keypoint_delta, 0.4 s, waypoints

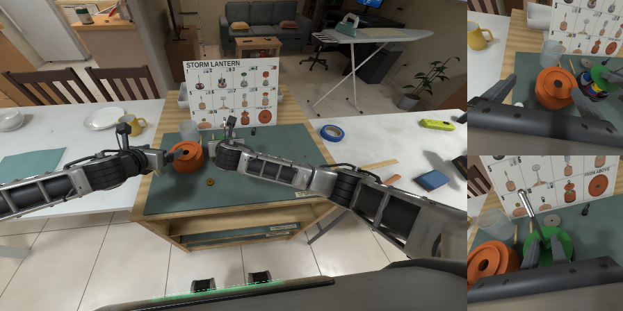R -31 424 412, -9 57 82, 99 0 11, 23. L -238 395 345, 13 58 81, 99 0 -15, 110. Base. Head -6 51. Camera 1327, 0 78 63, 100 0 0

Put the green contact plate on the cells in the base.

R500504500483500498517500502 L500500500 B500500500
